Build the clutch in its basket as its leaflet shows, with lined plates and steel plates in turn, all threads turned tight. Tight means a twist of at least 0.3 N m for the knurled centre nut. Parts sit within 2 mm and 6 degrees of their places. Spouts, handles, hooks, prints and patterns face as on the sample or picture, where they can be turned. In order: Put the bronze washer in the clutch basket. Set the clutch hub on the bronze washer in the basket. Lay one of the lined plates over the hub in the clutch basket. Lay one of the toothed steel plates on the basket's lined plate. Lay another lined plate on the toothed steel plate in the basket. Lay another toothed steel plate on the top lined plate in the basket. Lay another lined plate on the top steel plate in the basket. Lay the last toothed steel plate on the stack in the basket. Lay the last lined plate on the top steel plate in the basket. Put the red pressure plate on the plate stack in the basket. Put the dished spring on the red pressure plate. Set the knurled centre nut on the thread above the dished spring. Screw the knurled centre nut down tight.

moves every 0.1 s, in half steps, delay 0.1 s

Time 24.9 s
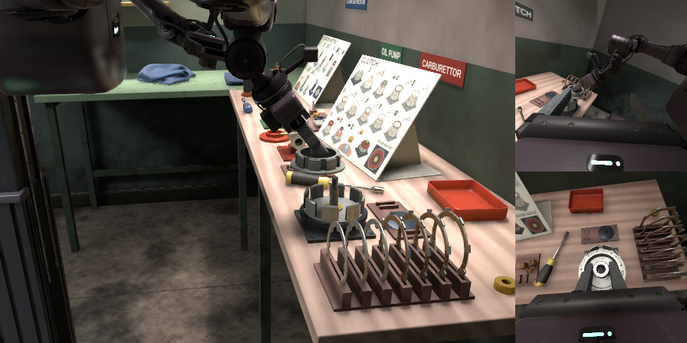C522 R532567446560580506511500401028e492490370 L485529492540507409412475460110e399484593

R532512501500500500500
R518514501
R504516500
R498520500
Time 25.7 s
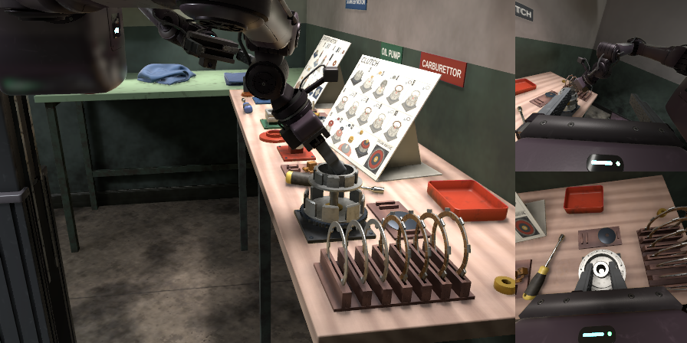C522 R539576446560580506511500401028e492495370 L485529492540507409412475460110e399484593

R496540500500500500500
R496536498
R496528498
R496518500
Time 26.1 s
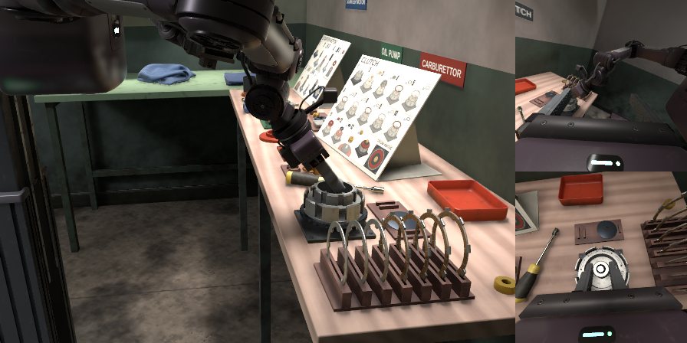C522 R539585447560580506511500401028e492499371 L485529492540507409412475460110e399484593

R496514500500500500510
R496506498500500500509
hold
hold
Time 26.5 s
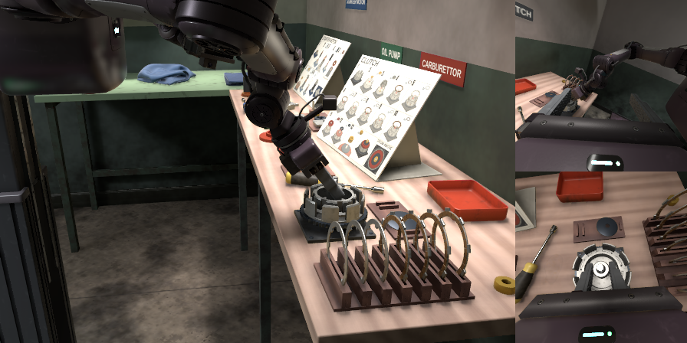C522 R539588446560580506511500401034e492501371 L485529492540507408412475460110e399484593

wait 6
R498500498
hold
hold
hold
R498484498
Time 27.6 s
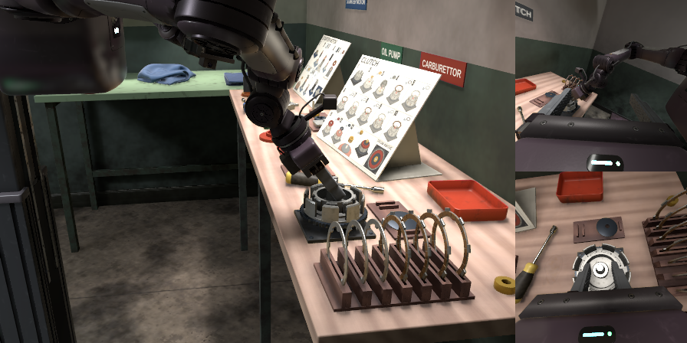C522 R539587446560580506511500401037e492500371 L485529492540507408412475460110e399484593

R498468498
R496454500
R496444500
R498440496502504500500
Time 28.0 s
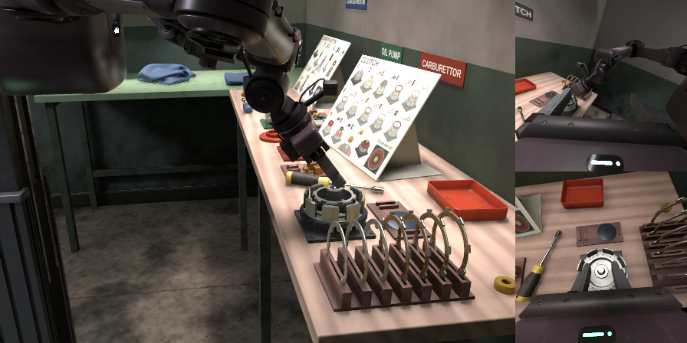C522 R539579447560580507511500401037e492498370 L485529492540507408412475460110e399484593

R498442494506508502540
R501456484516522505540
R503470474526538505540
R505486462538554507540
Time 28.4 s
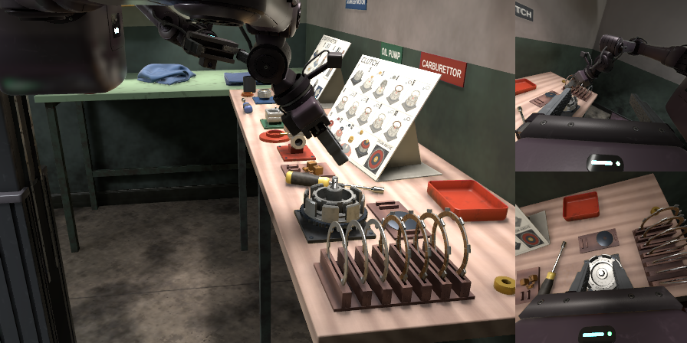C522 R539568444559580506498509400049e490494368 L485529492540507408412475460110e399484593

R506496454548564510540
R506502450550570510539
R506504450550572510500e473508469
R508504452550574510500
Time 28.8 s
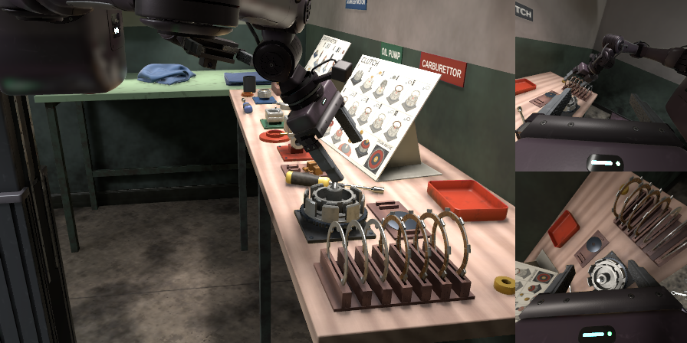C522 R541567434556582506451539422107e484496359 L485529492540507408412475460110e399484593

R508504452550574510500
R508506452548574510500
R508506452548574510500
R508506452546574510500
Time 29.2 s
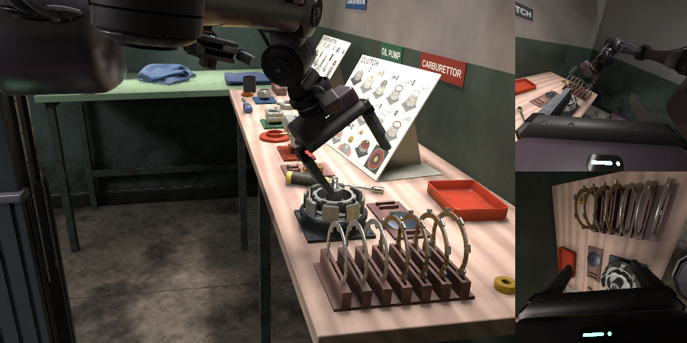C522 R543568424554584506418554479110e476498352 L485529492540507408412475460110e399484593

R508508452546574510500
R508508454546574510500
R506508452546576510500
R506510452544576510500e488500492
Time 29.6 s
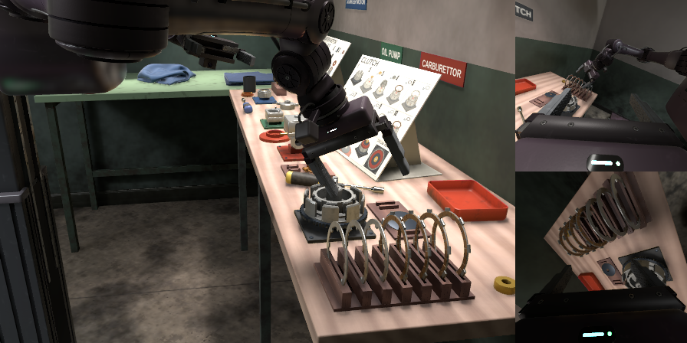C522 R546570414551586506421543544110e470500347 L485529492540507408412475460110e399484593

R508512454544576510500
R510512454542576509500
R506514456540572509500
R503510464534560507500
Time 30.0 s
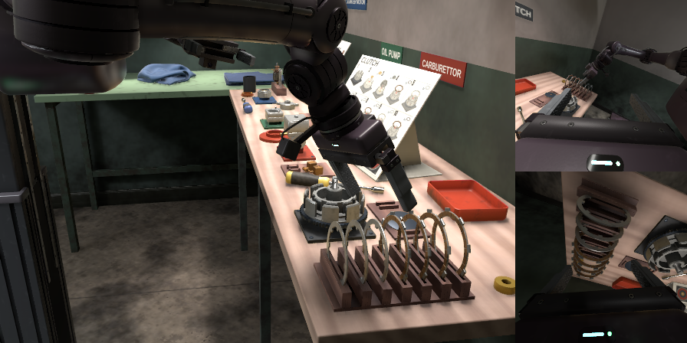C522 R548572403548588506460516590110e464500343 L485529492540507409412475460110e399484593

R503508472526546505500
R501504484514524502500
hold
R498500502500500500500
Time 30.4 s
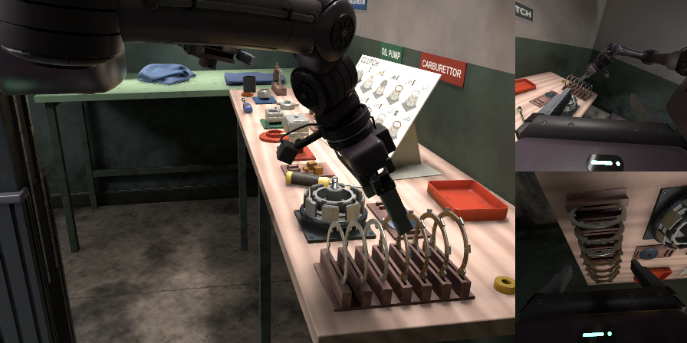C522 R549574398547588507487499599110e461500342 L485529492540507408412475460110e399484593

hold
R496502500
R496514500
R498528500
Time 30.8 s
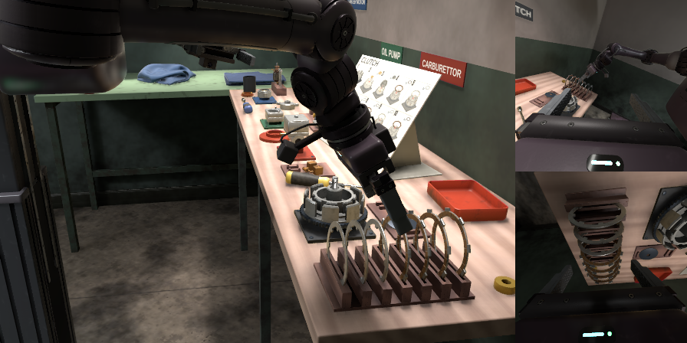C522 R549574398547588507486499599110e461500342 L485529492540507409412475460110e399484593

R498542502
R500550502498502500500
R500552502
R502546502500500500500
